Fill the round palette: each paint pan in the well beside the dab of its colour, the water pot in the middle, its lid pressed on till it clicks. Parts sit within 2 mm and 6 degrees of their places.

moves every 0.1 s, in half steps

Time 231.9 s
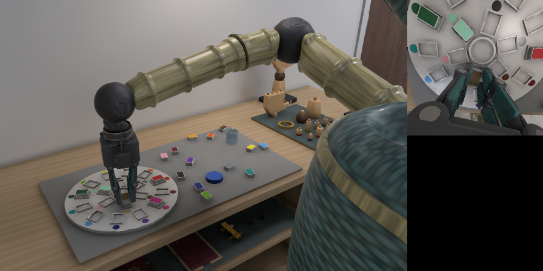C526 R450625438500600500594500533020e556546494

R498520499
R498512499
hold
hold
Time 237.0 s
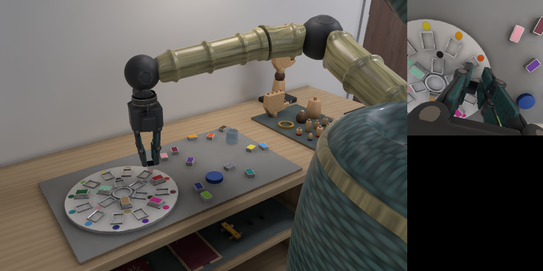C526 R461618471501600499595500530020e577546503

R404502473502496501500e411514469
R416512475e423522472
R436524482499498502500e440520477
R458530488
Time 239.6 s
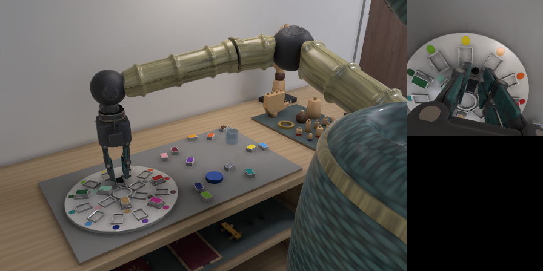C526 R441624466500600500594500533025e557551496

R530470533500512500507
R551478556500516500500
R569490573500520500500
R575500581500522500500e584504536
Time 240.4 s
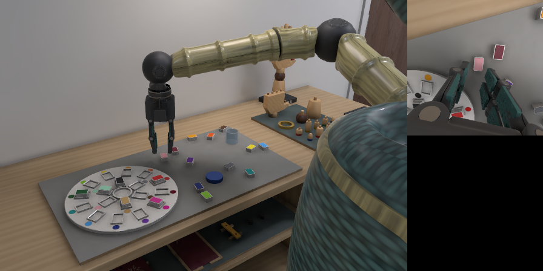C526 R468621495500600500600500506032e587548507

R576500583500522500500
R575502581500522500500e577510515
R575504581501522498500e573512512
R573506582501522498500e568510509
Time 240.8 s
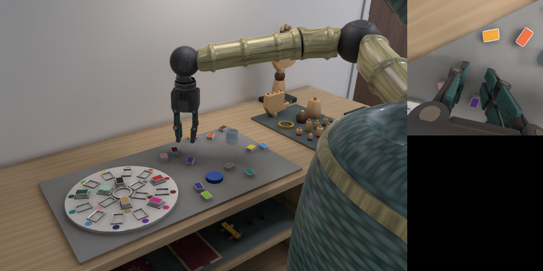C526 R487622515500600500599500487032e605550510

R573506580500520500500
R570508576500520500500
R565510572501520498500
R548512553501518498500
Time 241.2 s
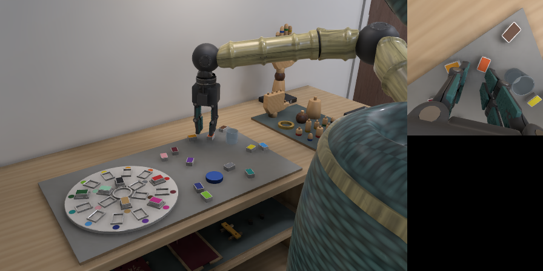C526 R502624531500600500596500472032e619552510

R530512533501512498500
R515508514500506500500
hold
hold
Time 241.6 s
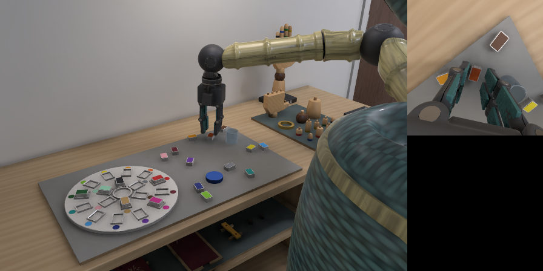C526 R505625534500600499595500468032e622553510

R498500499
hold
hold
R499500498
hold
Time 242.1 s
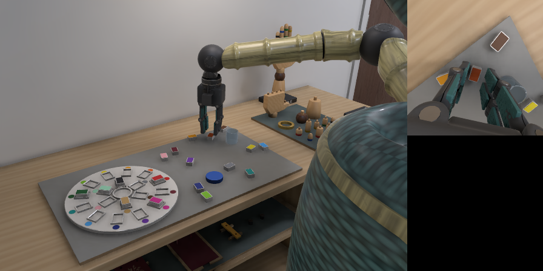C526 R504625534500600500595500468032e622553510

hold
R499498498
hold
hold
R500512500
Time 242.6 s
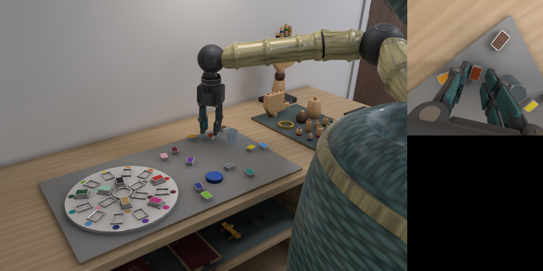C526 R504625534500600500595500468032e622552510

R500524500501502498500
R500522500
R498512499
hold
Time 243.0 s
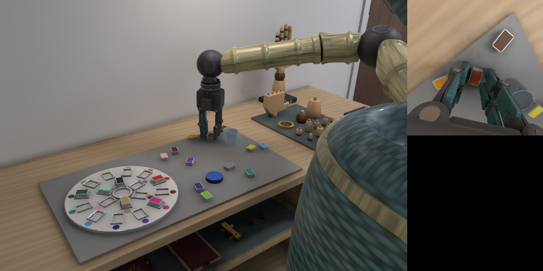C526 R504629534501600500594499467032e621554511

R500500500500500500484
R500500500
R500500500500498500500
hold
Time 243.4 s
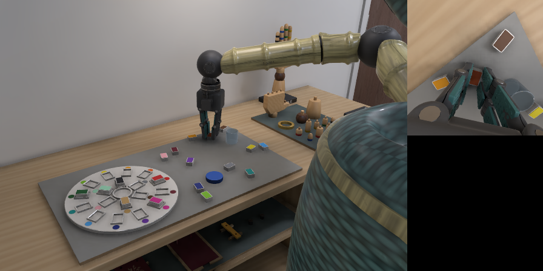C526 R504630534500600500595499468020e621554511

hold
R499484498e506500500
R497468495
R488466484
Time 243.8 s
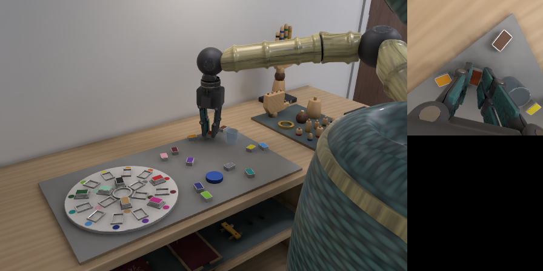C526 R504626534500600500595500468020e621553511

R474474466500502500500
R454482442500504500500
R441484421500504500500
R437486414500504500500
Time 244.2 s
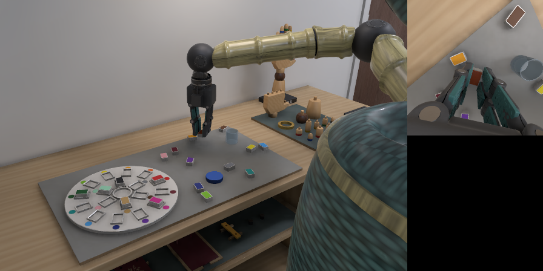C526 R495622522500600500594500466020e614549510

R435488413500504500500e441490494
R436490416499504502500
R434494415499504502500
R435494413500504500500
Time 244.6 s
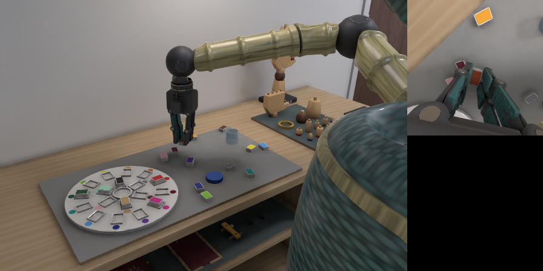C526 R481620504500600500593500463020e600546508

R437496412500504500500
R437500414499504502500
R436502416499504502500e428498482
R439504421498506499500
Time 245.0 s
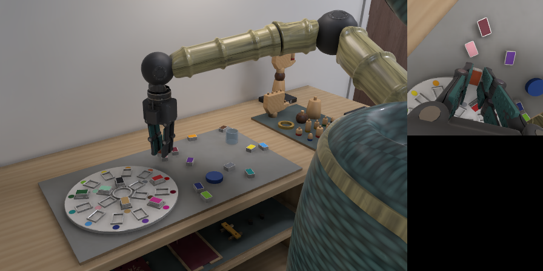C526 R467620485500600501592500460020e584543504

R446508427
R459512445499504502500
R473514463
R488510484
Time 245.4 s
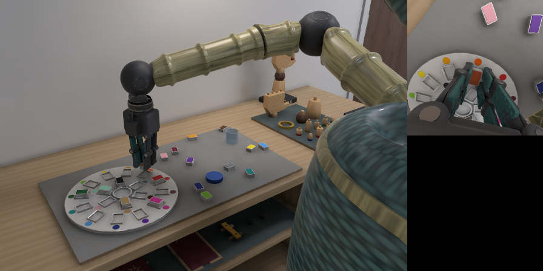C526 R457622473500600500590500457020e573543501

R497504495
R501498498500500500500
R501498498
R500500500
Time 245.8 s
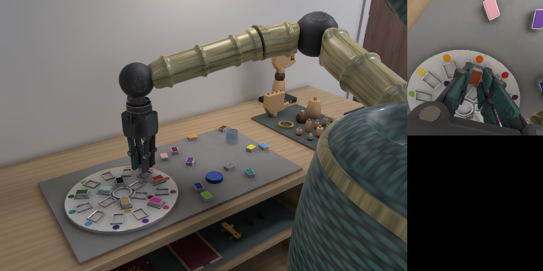C526 R457622472500600500590500457020e572543500

hold
R501500502
hold
hold
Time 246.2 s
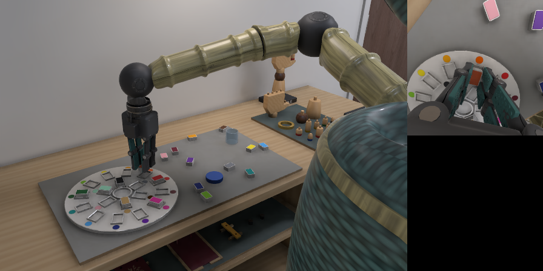C526 R457623472500600500590500457020e572543500

hold
R501510498
R501520498
R501524498
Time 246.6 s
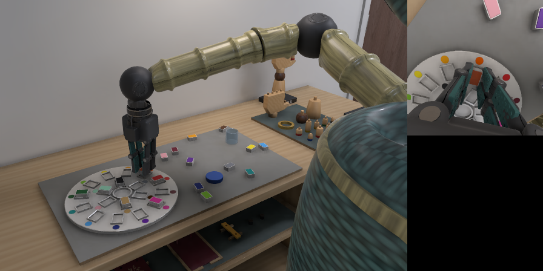C526 R457626472500600500590500457020e572544501

R500520500
R500512500
hold
hold
R500502500500500500510
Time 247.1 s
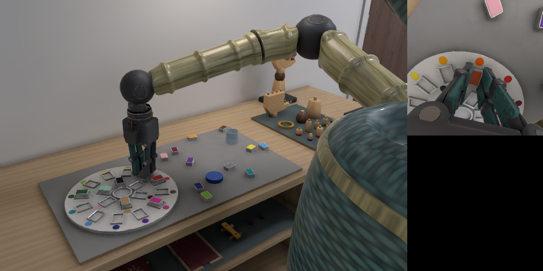C526 R457627472500600500590500457020e572545501

R500498500500500500505
R500488500
R502478501
R514472508500494500500e519494505
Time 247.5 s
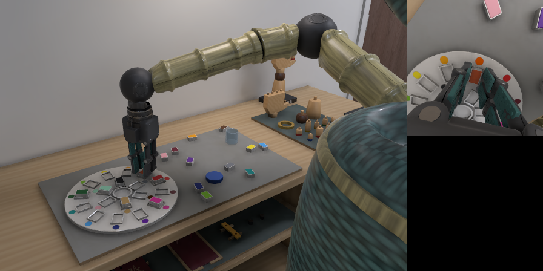C526 R457626472500600500590500457025e572544501

R530470519500490500507e536496512
R552480535500486500500
R570494546500484500500
R577504550500482500500
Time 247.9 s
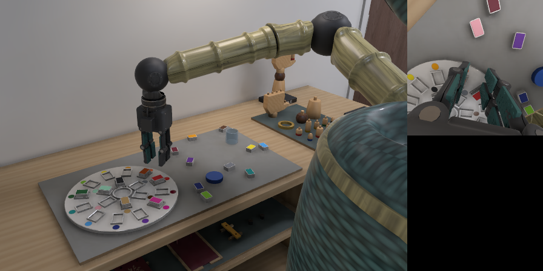C526 R466621478500600500594500465032e585543504

R575506550501482498500
R572508547501482498500e576516519
R567510542500482500500
R551516533500486500500
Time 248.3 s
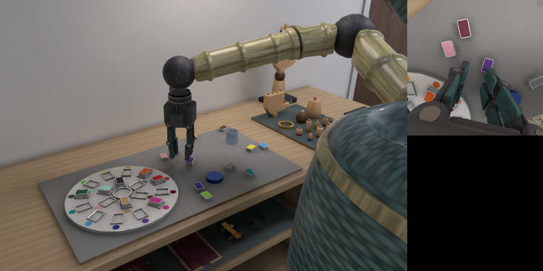C526 R482622488500600500598500478032e602546508

R531520521501490498500
R512514508
hold
hold
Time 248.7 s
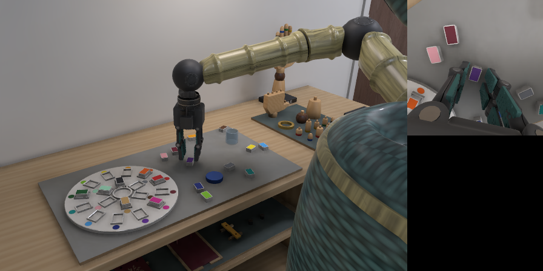C526 R488626492500600500599500484032e606548509

hold
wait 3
R499498498
hold
hold
